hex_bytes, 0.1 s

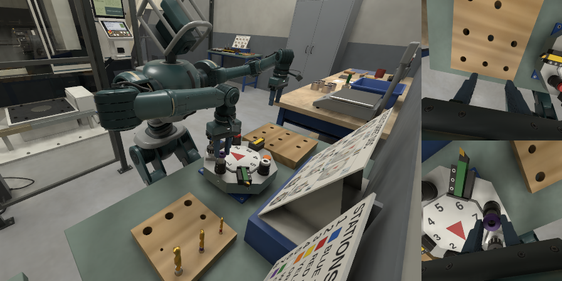R 56 386 565, 0 100 0, -87 0 -50, 32. L 330 312 920, -1 100 0, -71 0 -70, 53. Base. Camera 1350, 2 51 86, 100 -4 0

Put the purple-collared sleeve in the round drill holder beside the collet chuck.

80180A852800800800FFF800800800800800800852800800800
